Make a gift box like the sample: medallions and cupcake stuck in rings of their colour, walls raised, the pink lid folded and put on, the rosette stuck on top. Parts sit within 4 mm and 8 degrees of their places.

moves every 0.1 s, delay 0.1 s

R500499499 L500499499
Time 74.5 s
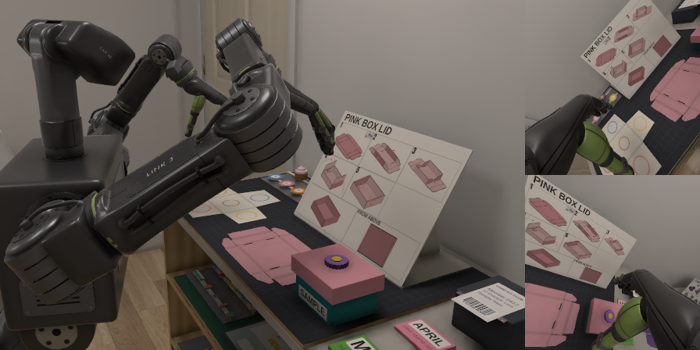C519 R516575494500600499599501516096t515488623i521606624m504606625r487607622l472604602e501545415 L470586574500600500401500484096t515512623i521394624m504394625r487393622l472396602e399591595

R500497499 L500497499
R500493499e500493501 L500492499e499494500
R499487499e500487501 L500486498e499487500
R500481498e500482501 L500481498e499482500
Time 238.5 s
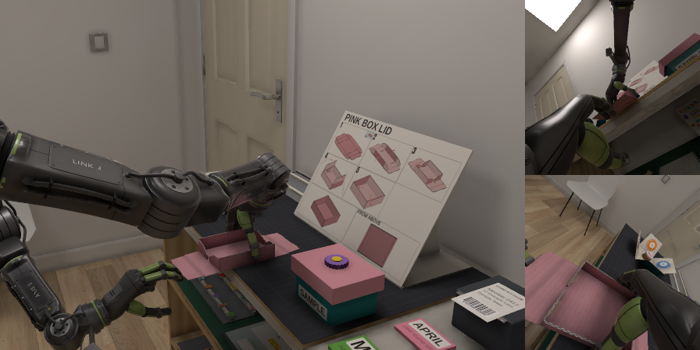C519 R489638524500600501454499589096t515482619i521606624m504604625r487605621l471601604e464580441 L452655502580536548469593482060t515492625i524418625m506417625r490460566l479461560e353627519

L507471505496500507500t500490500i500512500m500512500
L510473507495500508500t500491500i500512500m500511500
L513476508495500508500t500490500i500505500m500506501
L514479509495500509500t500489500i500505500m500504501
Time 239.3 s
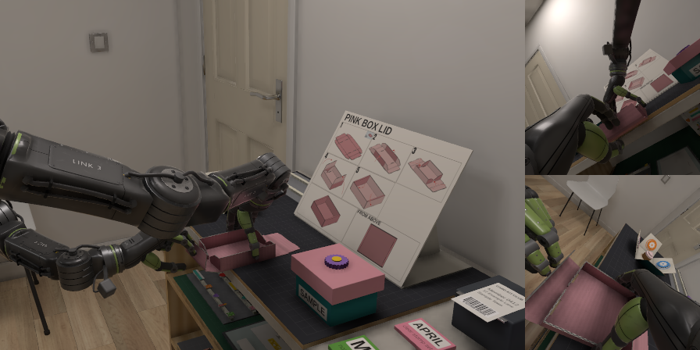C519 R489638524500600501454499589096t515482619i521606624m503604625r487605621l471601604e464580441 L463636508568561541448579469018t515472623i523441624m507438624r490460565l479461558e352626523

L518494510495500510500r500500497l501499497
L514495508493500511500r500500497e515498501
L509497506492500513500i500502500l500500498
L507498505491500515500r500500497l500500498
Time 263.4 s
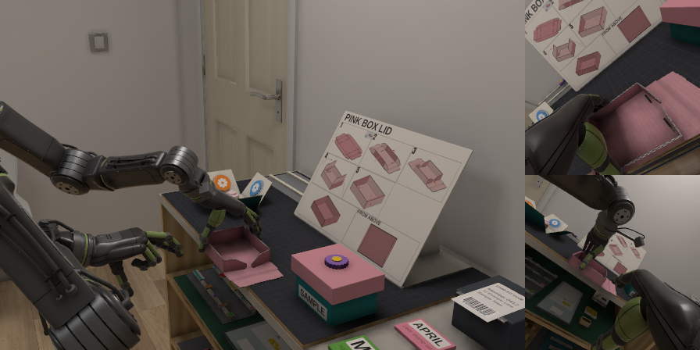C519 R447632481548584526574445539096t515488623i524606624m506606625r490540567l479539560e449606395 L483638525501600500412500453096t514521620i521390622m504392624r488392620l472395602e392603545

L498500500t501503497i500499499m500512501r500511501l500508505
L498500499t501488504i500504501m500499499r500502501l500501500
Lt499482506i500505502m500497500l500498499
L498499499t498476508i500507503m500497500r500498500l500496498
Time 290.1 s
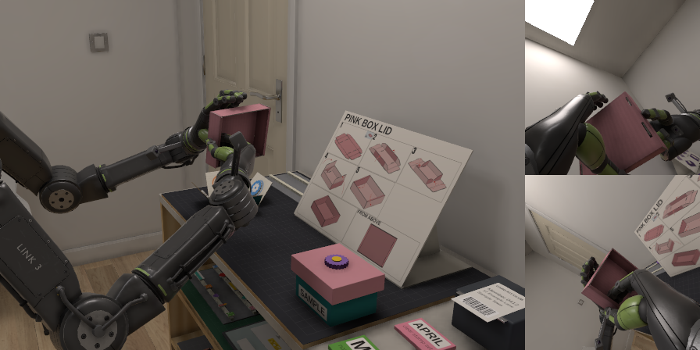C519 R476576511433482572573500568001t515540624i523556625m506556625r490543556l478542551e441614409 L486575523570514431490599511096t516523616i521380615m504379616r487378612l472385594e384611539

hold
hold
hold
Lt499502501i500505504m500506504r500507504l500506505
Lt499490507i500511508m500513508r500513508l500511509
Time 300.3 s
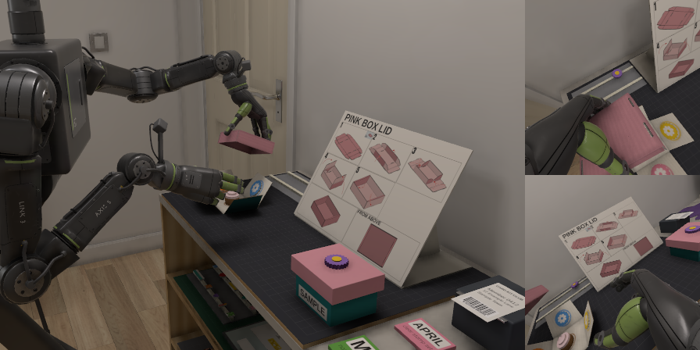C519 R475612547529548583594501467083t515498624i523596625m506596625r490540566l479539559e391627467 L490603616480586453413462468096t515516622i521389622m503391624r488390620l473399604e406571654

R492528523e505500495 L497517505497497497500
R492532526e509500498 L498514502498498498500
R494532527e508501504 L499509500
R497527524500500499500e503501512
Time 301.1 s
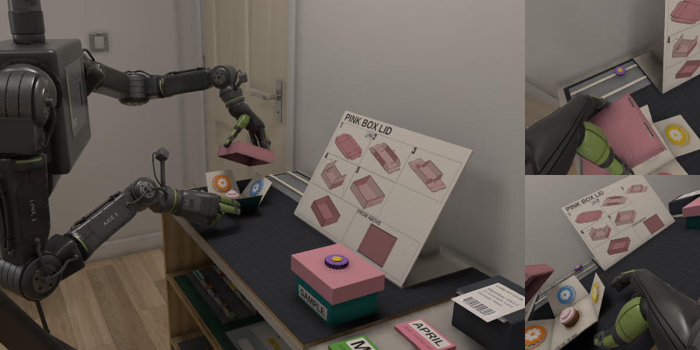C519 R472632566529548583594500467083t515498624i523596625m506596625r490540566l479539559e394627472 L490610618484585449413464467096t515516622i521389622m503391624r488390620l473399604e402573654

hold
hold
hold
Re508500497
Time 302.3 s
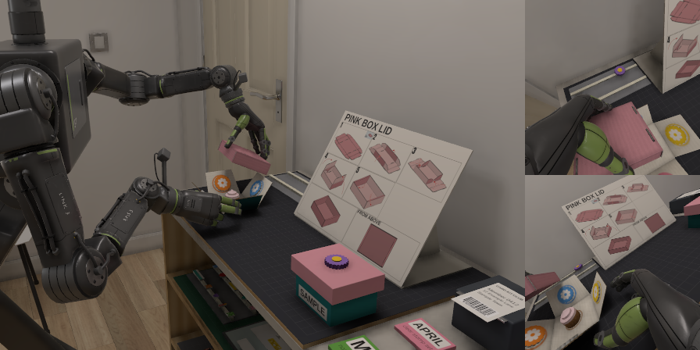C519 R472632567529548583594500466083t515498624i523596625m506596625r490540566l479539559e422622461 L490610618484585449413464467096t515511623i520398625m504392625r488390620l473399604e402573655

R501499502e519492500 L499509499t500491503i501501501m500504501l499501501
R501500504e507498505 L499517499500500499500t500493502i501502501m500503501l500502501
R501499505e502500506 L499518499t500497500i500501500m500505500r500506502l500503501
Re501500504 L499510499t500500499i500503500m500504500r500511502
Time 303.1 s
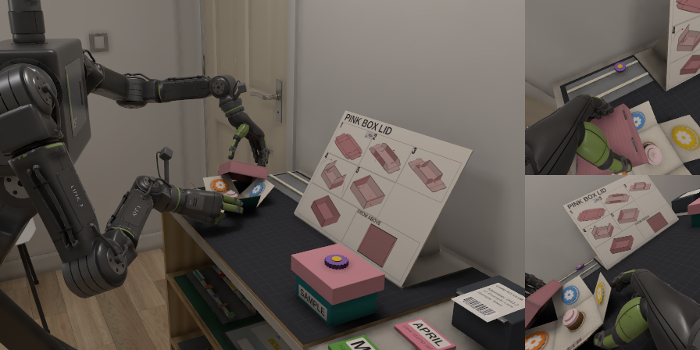C519 R473632569529548583594500467083t515498624i523596625m506596625r490540566l479539559e427620462 L490617618486585449412465467085t515503625i521403625m504402625r488401622l472403606e401575654

L499498499i500503501m500502500
L500495501t500502499i500497498m500496498r500494498l499494498
L501492503t499520495i500482492m500486495r501486496l499484491
L500494504t500531489i500476489m500480492r500474489l500482488
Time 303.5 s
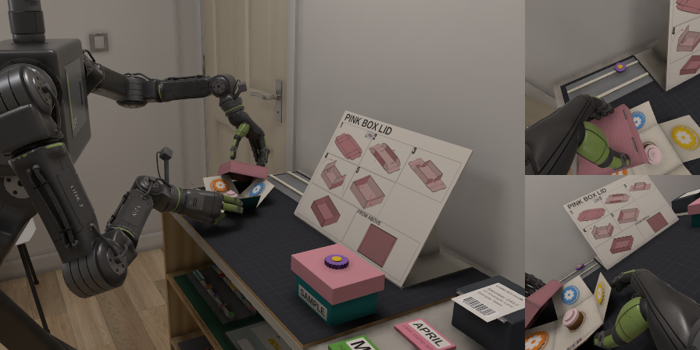C519 R473632569529548583594500467083t515498624i523596625m506596625r490540566l479539559e427620462 L490616619486585449412465467096t514508623i521394622m504394622r488394619l471393600e401575654

L499498505t500527488i500477488m500479490l499483486
L497501507t499516491m500486493r500486492
L496503508500501499500m500492496
L496505507501504498500t500502498
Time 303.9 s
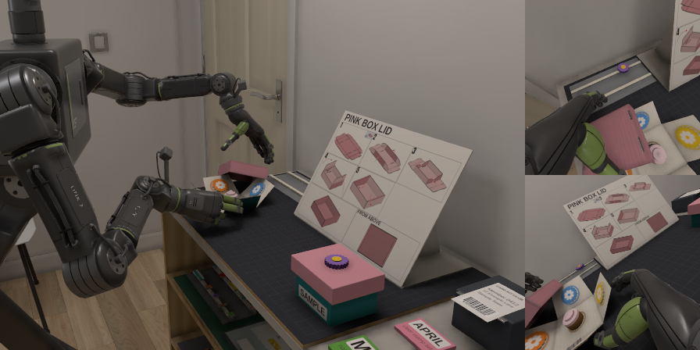C519 R473632569529548583594500467083t515498624i523596625m506596625r490540566l479539559e427620462 L489617622486585449412465467096t514530613i521377612m504377614r487376610l471382592e399574655

L496507506502508496500t501501499
L496506504502508496500
L497504501501506496500
L498502499501504498500
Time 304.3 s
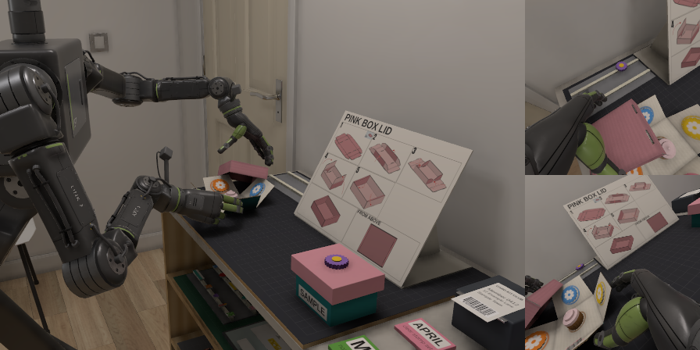C519 R473632569529548583594500467083t515498624i523596625m506596625r490540566l479539559e427620462 L488620624485587452407471476096t515530612i521376612m504376614r488375609l471382591e397574656

L499500499
hold
hold
L498505495t500497502i500504503m500505503r500504504l501502502
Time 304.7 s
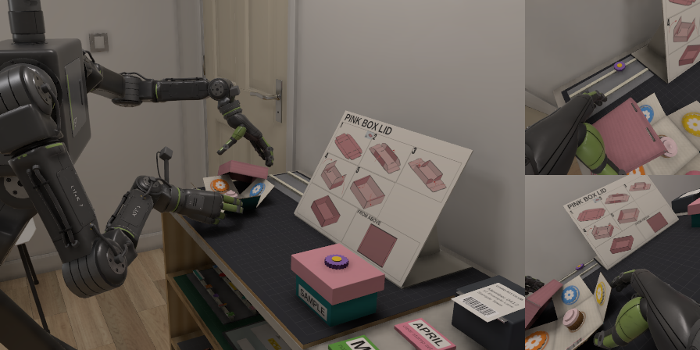C519 R473632569529548583594500467083t515498624i523596625m506596625r490540566l479539559e427620462 L488620625485587453407471477096t515530612i521376612m504376614r488375609l471382591e397575655

L497511492t500495503
L496514491i500504503m500505503r500505504
L496513492t500499501i500499500m500500499
L498507494t500497502i500501501m500501500
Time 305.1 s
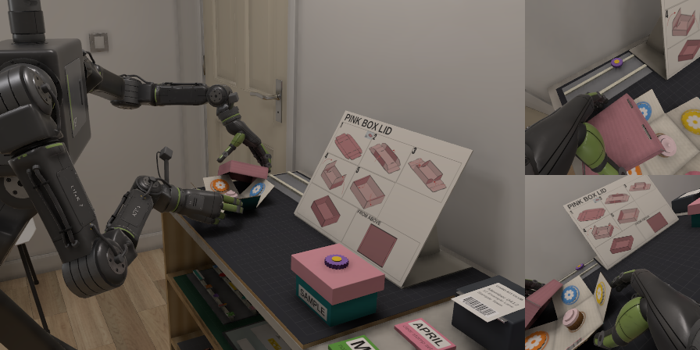C519 R473632569529548583594500467083t515498624i523596625m506596625r490540566l479539559e427620462 L487626621485587453407471477096t515526615i521379615m504380616r488380614l472384593e396577655

Lt500501500i500499500m500499500
L499499499t500499500i500503501m500502501
Li500502501m500500501
Lt500497501m500499500
Lt500494503i500503502m499500500
Lt500495504i500509506m500510507r500511507l500510508
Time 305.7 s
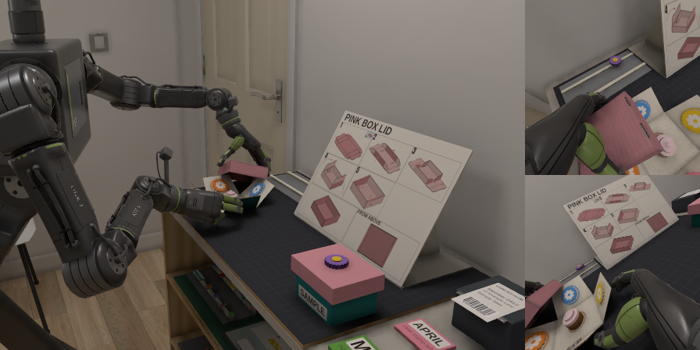C519 R473632569529548583594500467083t515498624i523596625m506596625r490540566l479539559e427620462 L487627621485587453407471477096t515524616i521382616m504380617r488381614l472384593e396577655

Lt500490506i500510507m500512508r500512507l500512509
Li500511507m500512507r500513506l500511508
Lt500496503i500504502m500513503r500513502l500511507
Lt500505497i500502500m500513501r500511501
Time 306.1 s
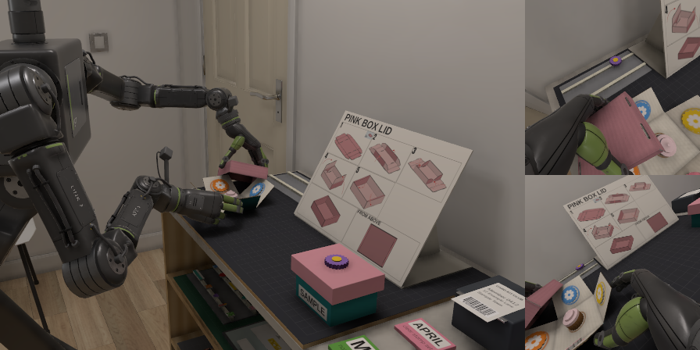C519 R473632569529548583594500467083t515498624i523596625m506596625r490540566l479539559e427620462 L487626621485587453407471477096t515519620i521388622m504392625r488393621l472396602e396577655

Lt500490504i500506503m500499500r500502501l500502501
Lt498483506i500507503l500497498
Lr500498500l500498499
Lr501500500l500495497
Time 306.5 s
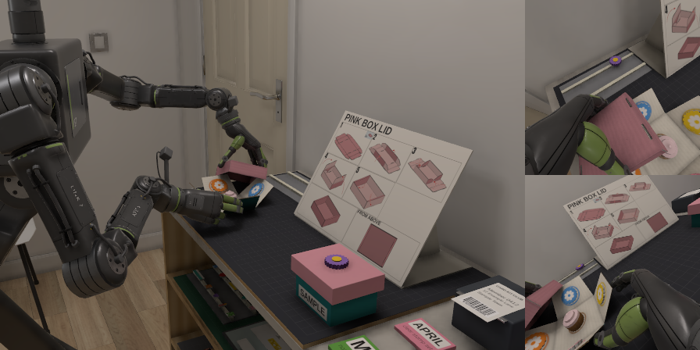C519 R473632569529548583594500467083t515498624i523596625m506596625r490540566l479539559e427620462 L487627621485587453407471477096t516520620i521389622m504393625r487394621l472398603e396577655

Lt498486504m500502500
Ll500497498
Lt500488504r500502501
hold
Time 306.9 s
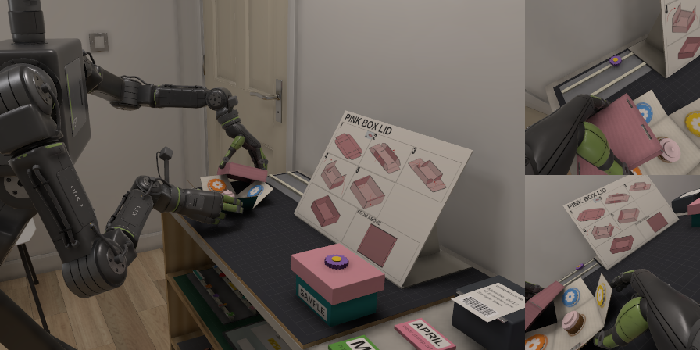C519 R473632569529548583594500467083t515498624i523596625m506596625r490540566l479539559e427620462 L487627621485587453407471477096t514517621i521389622m504393625r488393621l472394601e396577655

hold
hold
L499495498
L499491497500499500500
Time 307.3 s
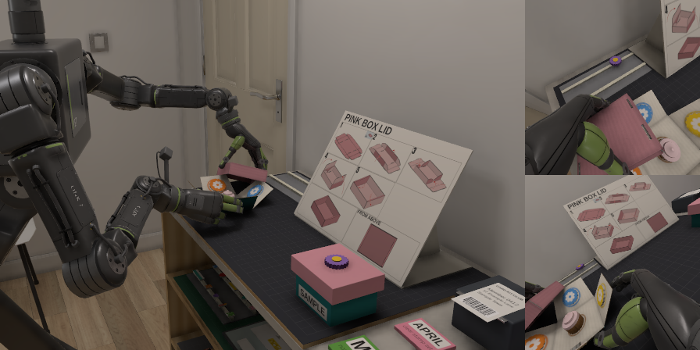C519 R473632569529548583594500467083t515498624i523596625m506596625r490540566l479539559e427620462 L487627621485587453407471477096t514519621i521389622m504393625r488393621l472394601e396577655

L501488494499496502500
L502487491499493504500
L503489489499493505500
L502493491499494504500
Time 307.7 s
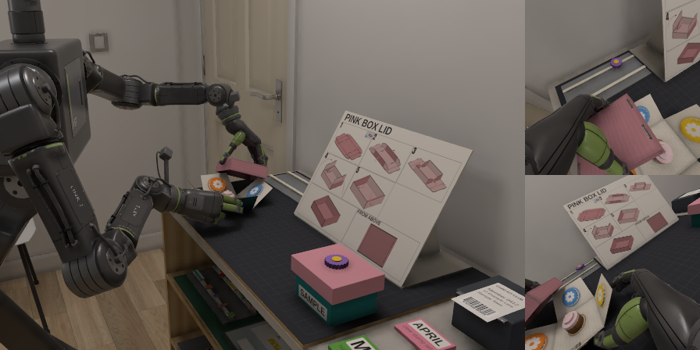C519 R473632569529548583594500467083t515498624i523596625m506596625r490540566l479539559e427620462 L487622618485586451410467471096t514519621i521390622m504393625r488393621l472394601e399576654

L501496494
hold
hold
hold
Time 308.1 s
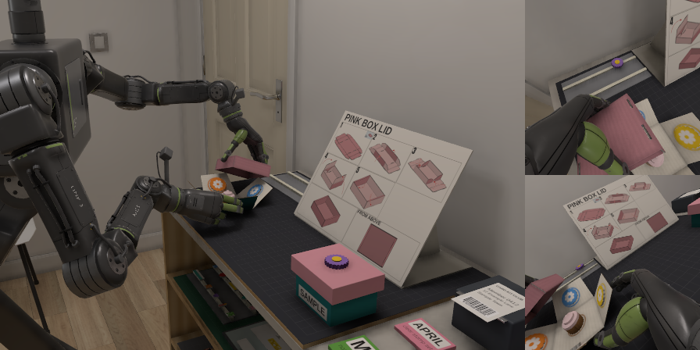C519 R473632569529548583594500467083t515498624i523596625m506596625r490540566l479539559e427620462 L488621617484585450412465468096t514519621i521390622m504393625r488393621l472394601e400577654

R498499501 L501504504503500499500t501488504i499508503r500501500l500499499
R496500503500501500500 L502509507506499498500
R495500504 L500506501
R495500504501501500500 L497501493
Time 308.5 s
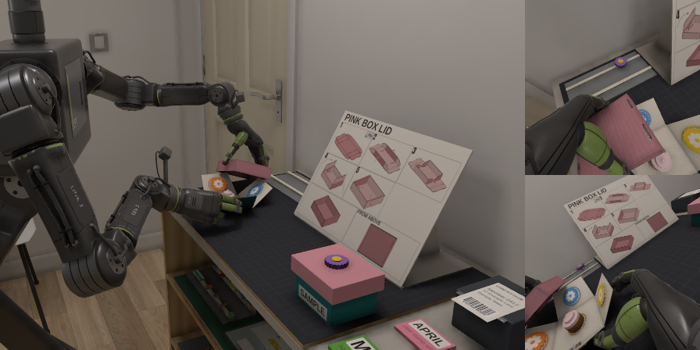C519 R472632570530548582594500466083t515498624i523596625m506596625r490540566l479539559e426621464 L489624618486588454412468465096t515518621i521390622m504393625r487393621l472393600e400577654

R497499503 L496498489499500501500
R498498502502501499500 L496497488
R500498502503501499500 L496494489498501502500
R499498502503500499500 L496492490497501502500
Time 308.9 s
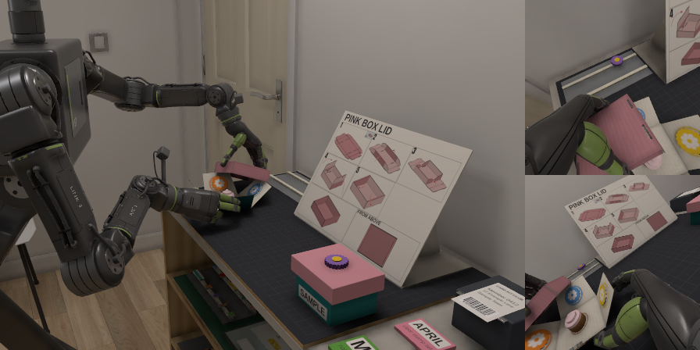C519 R471632572531546583594501465083t514498624i523596625m506596625r490540566l479539559e425621465 L487623614484586452412465467096t515518621i521390622m503393625r487393621l472393600e400578653

R499497502503500499500 L497490490496500502500
R499498502502500499500 L497490490497500502500
L497493494498500501500t499489503r501502501
L498497497
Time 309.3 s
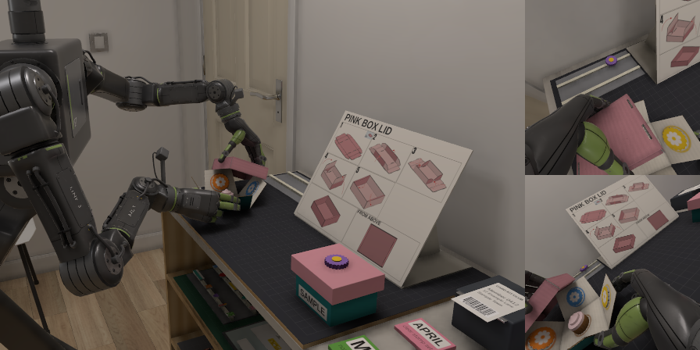C519 R471632573532543585594501465083t514498624i523596625m506596625r490540566l479539559e424622466 L486620611482584449413462468096t515518621i521390622m503393625r488393621l472393600e401577653

hold
Lr500501500
R499499500501501500500 L499499498
R497499503501504500500 L499497494500503500500
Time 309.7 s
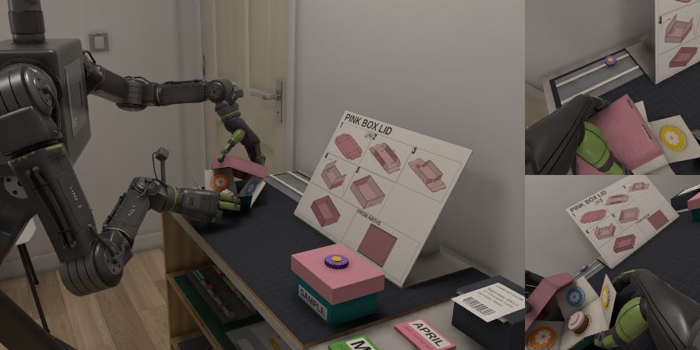C519 R471632573532542585593501464083t514498624i523596625m506596625r490540566l479539559e424622466 L486620611482584448413462468096t514517621i521390622m503393625r488393621l472393600e401577653

R495499506500506500500 L498494489500505500500
R494499508500508500500 L498493488501506500500
R494498508500508499500 L497493488501506500500
R496498507500505500500e496501517 L496495490
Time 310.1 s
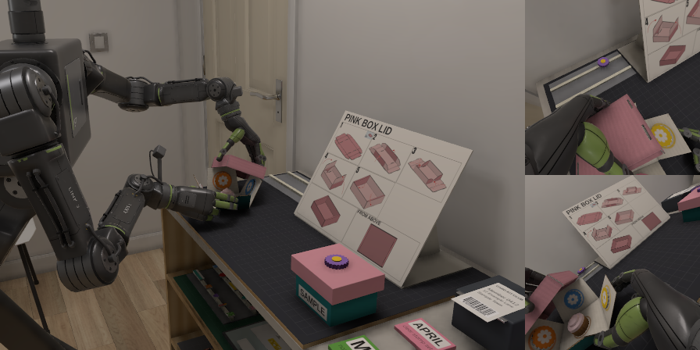C519 R470631576541542581589500455083t514498624i523596625m506596625r490540566l479539559e419624474 L485618606477584450411462476096t514517621i521390622m503393625r488393621l472393600e403578652

R498499506500503500500e500500512 L495496491500501499500
R500499506500502500500 L494496492
R499499506500502500500 L494496493
R499498507500503500500 L495496494499500499500t501491503i499508503m501502501
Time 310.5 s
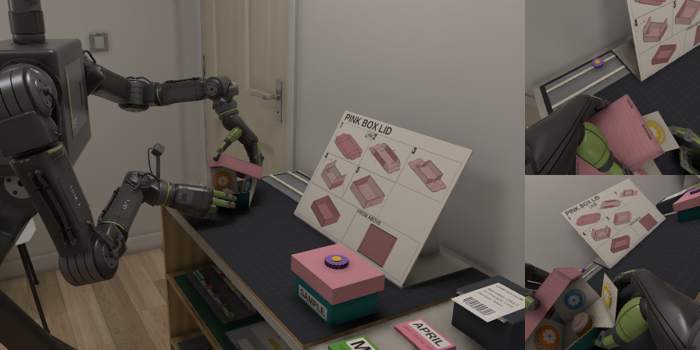C519 R469631579544542579587501451083t514498624i523596625m506596625r490540566l479539559e419624479 L483616603478584451410462476096t514517621i521390622m503393625r488393621l472393600e403577653

R499499508500503500500 L495497495
R499499509500504500500t501500500e502498516 L496498495
R499499509500504500500e505496516 L496498494
R500498510e506496515 L496498493
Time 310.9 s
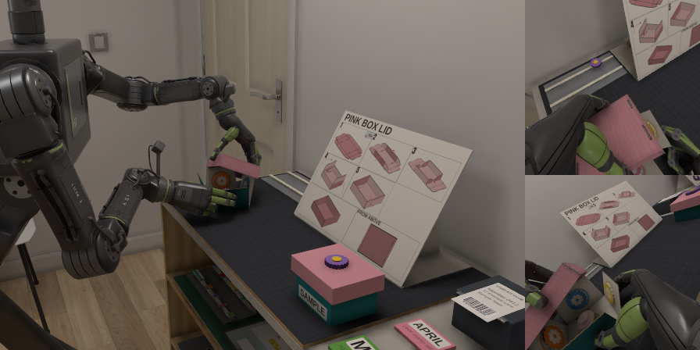C519 R469631583548543577584500447083t515498624i523596625m506596625r490540566l479539559e419623485 L482616601479584450410463477096t514518621i521390623m504393625r488393621l472393600e402577653

R501499510500502500500e507495514 L496498494
R501499510e508495515 L496499494
R500498510500502500500e507495514 L496499494500499500500
R500498506t501499501
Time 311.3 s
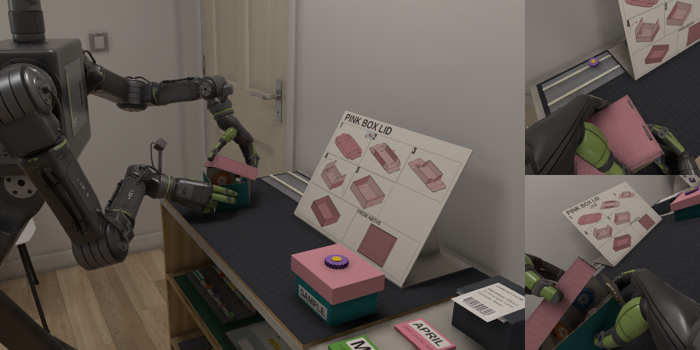C519 R470631588550543575583500444083t515498624i523596625m506596625r490540566l479539559e422621491 L481616599479584450410463476096t514518621i521390623m504393625r488393621l472393600e401578653

hold
hold
hold
R500499502t500506501i500497501m500497500r500500499l500500499e503498503 L497499497502499496500
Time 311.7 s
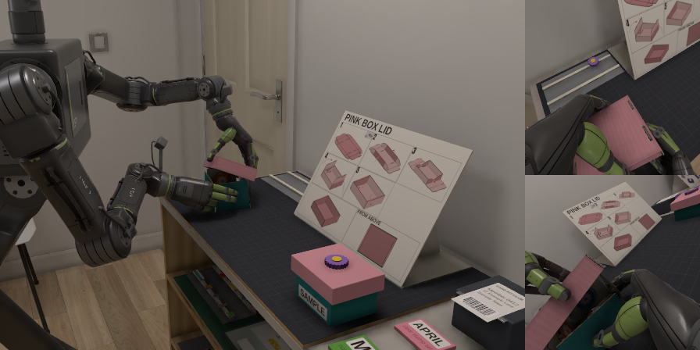C519 R470631588551543575583500444085t515496625i523596625m506596625r490540566l479539559e422621492 L480616599479584450410463476096t514518621i521390623m504393625r488393621l472393600e401578653

R500500504t500507501i500496501r500500498l500501498e506496506 L494500495504498492500
Rm500497500r500500497l500500498e505497504 L492501494506498491500
R499499500l500500498 L493502494507499491500
Rt500503500m500499500r500501498l500501498 L495503494508500491500t502490503i500508503m499502500
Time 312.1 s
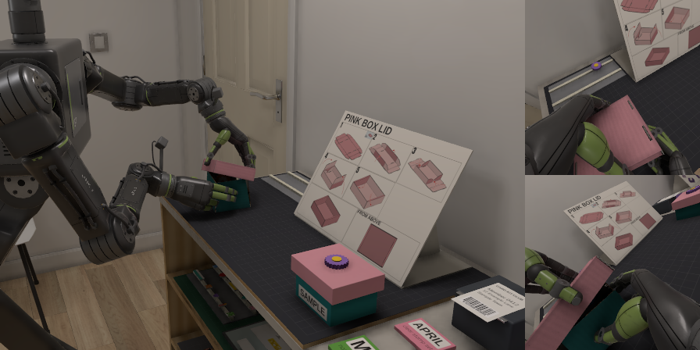C519 R470631590550543575583500444077t515502626i523593626m506593625r490540563l479539557e424620493 L479617597491590457407477471096t514518621i521390623m504393625r488393621l472393600e397577654

Rr500501498 L496504494509500493500
R500499498l500501498 L496505495509500494500
R499499497t500502500i500498500m500499500r499501498 L497506496509500494500
R495499491r499501498l500500498 L498506497509500495500t499491503
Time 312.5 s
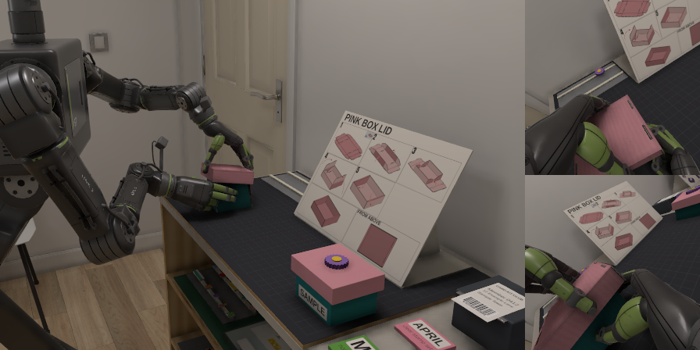C519 R470631589550543575583500444074t515504626i523593626m506592625r490541561l478540555e424620492 L478620596500595470405491469096t516517621i521390622m504393625r488393621l472393600e396579654

R491499484t500499500i500499500r500501498 L498506497508500495500
R489499478 L498506497509500495500
R488499476t500494499i500504499m500504500r500499506l501499505 L498507496509500495500
R488499477e497504480 L499506497506500497500
